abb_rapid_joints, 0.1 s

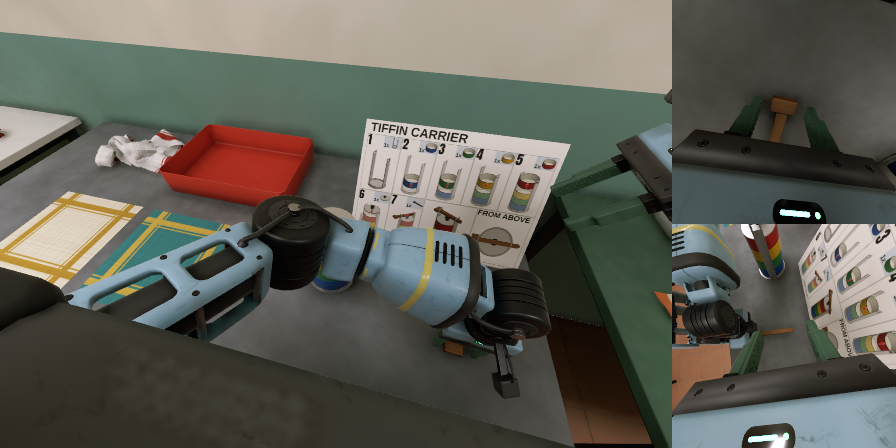R joints 102 60 -68 96 -61 81 -54, 499 -248 293, 0 64 -77, 100 0 0, 60. L joints 92 -17 -100 73 -106 82 90, 355 -175 25, 1 1 -100, 6 100 1, 59. Torso joints 454. Base. Head 14 50. Camera 159 19 565, 62 16 -77, 24 -97 0
T_ROB_R: MoveAbsJ [102.1,59.8,-67.7,95.7,-60.9,81.5,-53.6], vmax, fine, tool0;
T_ROB_R: g_MoveTo 59.9;
T_ROB_L: MoveAbsJ [92.4,-16.9,-99.8,73.2,-106.1,81.6,89.7], vmax, fine, tool0;
T_ROB_L: g_MoveTo 59.5;
Set_torso [454.2];
Set_base [0.0,0.0,0.0];
Set_head [14.0,50.0];

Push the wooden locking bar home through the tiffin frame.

T_ROB_L: MoveAbsJ [91.6,-17.0,-100.4,72.4,-106.6,80.8,89.4], vmax, fine, tool0;
Set_head [13.9,50.0];
